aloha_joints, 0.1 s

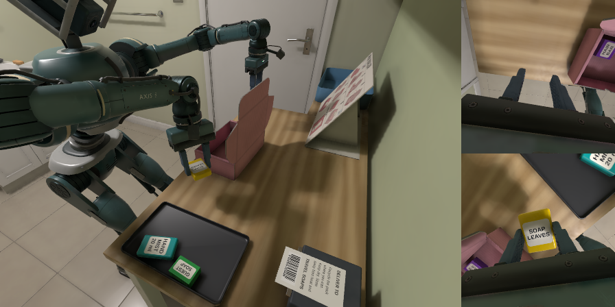R joints 117 36 -113 110 99 -82 115, 441 -160 110, 13 -15 -98, -71 -70 1, 49. L joints 103 45 -89 78 97 -102 17, 532 286 170, 0 0 -100, -29 -96 0, 44. Torso joints 286. Base. Camera 643 -589 509, -20 77 -61, 97 23 -2
[1.800, 0.780, -1.556, 1.359, 1.696, -1.780, 0.304, 0.40, 2.045, 0.623, -1.969, 1.922, 1.725, -1.438, 2.011, 0.45, 0.286, 0.000, 0.000, 0.000]

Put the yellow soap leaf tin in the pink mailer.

[1.800, 0.780, -1.556, 1.360, 1.696, -1.780, 0.305, 0.40, 1.987, 0.455, -1.915, 1.787, 1.726, -1.405, 1.834, 0.40, 0.286, 0.000, 0.000, 0.000]
